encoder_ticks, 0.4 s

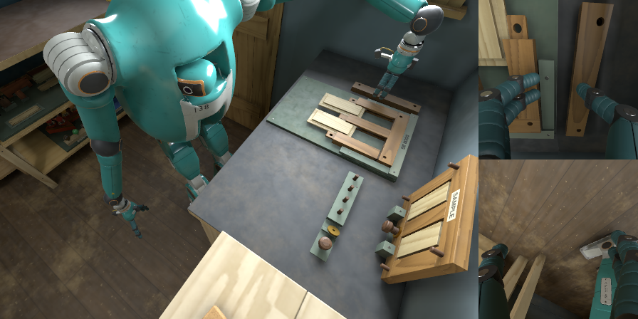R joints -9 7 41 29 -105 30 -72, -34 -403 358, 23 4 -97, -78 61 -16, 126, tips 0 -75 146, 12 74 147, -12 74 147. L joints 69 86 -64 78 97 -81 -74, 475 517 918, 0 0 -100, -14 99 0, 46, tips 0 32 145, 12 -31 146, -12 -31 146. Torso joints 470. Base. Camera 577 -313 1461, -40 39 -83, 71 70 -1
1945,2124,2519,2381,848,2393,1225,126,0,-75,146,12,74,147,-12,74,147,2831,3030,1321,2936,3150,1128,1209,46,0,32,145,12,-31,146,-12,-31,146,470,0,0,2048

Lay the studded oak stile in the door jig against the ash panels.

1946,2124,2520,2380,849,2393,1223,126,0,-75,146,12,74,147,-12,74,147,2821,2970,1321,2768,3140,1131,1088,47,0,33,146,12,-32,146,-12,-32,146,470,0,0,2048
